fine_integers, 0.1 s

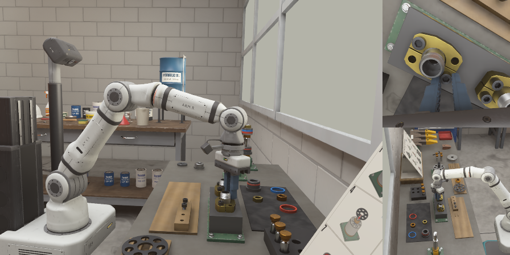R 659 -101 93, 0 0 -100, -64 77 0, 15. Base. Camera 679 -957 397, -16 98 -13, 99 17 2
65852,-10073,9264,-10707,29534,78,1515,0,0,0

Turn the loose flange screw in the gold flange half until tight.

65972,-10165,9338,-10587,29565,62,3015,-9,-1,-1
